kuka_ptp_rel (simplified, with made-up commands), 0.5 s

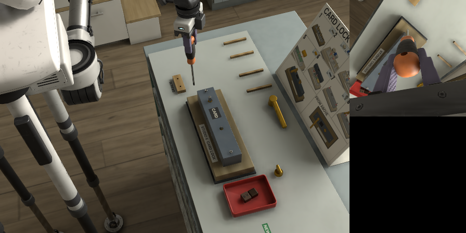R joints -83 112 67 124 59 95 -11, 579 80 1123, -1 0 -100, 59 81 -1, 31. Torso joints 668. Base. Camera 374 -911 2013, 8 64 -77, 97 -24 -10

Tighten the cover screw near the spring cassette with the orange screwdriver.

PTP_REL {A1 5.57, A2 0.66, A3 -0.20, A4 -3.06, A5 -0.40, A6 1.56, A7 -62.79}
GRIP(22.6)
